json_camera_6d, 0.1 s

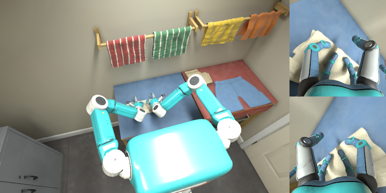R 60 24 1215, -17 -33 93, 10 93 35, 48, tips 0 -52 124, 31 0 123, 0 9 122, -32 0 123. L -67 53 1206, -17 -32 93, -14 -93 -34, 48, tips 0 53 124, 32 0 123, 0 -8 122, -31 0 123. Base. Camera 1868, -5 -56 -83
{"right": {"position": [0.060, 0.024, 1.215], "rotation": [0.980, -0.153, 0.124, 0.101, 0.933, 0.347], "gripper": 0.048, "thumb": [0.000, -0.052, 0.124], "index": [0.031, 0.000, 0.123], "middle": [0.000, 0.009, 0.122], "ring": [-0.032, 0.000, 0.123]}, "left": {"position": [-0.067, 0.053, 1.206], "rotation": [-0.977, 0.183, -0.111, -0.136, -0.931, -0.339], "gripper": 0.048, "thumb": [0.000, 0.053, 0.124], "index": [0.032, 0.000, 0.123], "middle": [0.000, -0.008, 0.122], "ring": [-0.031, 0.000, 0.123]}, "base": [0.000, 0.000, 0.000]}

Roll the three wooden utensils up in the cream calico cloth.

{"right": {"position": [0.060, 0.025, 1.218], "rotation": [0.980, -0.154, 0.124, 0.102, 0.932, 0.347], "gripper": 0.057, "thumb": [0.000, -0.052, 0.124], "index": [0.032, 0.000, 0.124], "middle": [0.000, 0.019, 0.126], "ring": [-0.032, 0.000, 0.123]}, "left": {"position": [-0.067, 0.054, 1.208], "rotation": [-0.977, 0.183, -0.111, -0.136, -0.931, -0.338], "gripper": 0.057, "thumb": [0.000, 0.053, 0.124], "index": [0.032, 0.000, 0.123], "middle": [0.000, -0.017, 0.126], "ring": [-0.031, 0.000, 0.123]}, "base": [0.000, 0.000, 0.000]}
